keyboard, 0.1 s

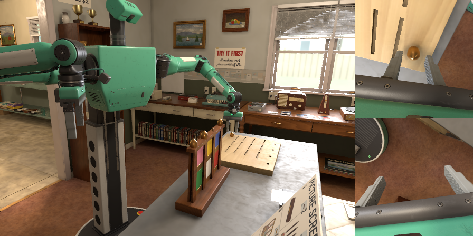R -288 207 673, 0 100 0, 20 0 -98, 110. L 348 458 1463, 0 100 0, -93 0 35, 42. Base. Camera 527, 0 25 97, 100 -1 0

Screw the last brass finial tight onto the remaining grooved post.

L> f6
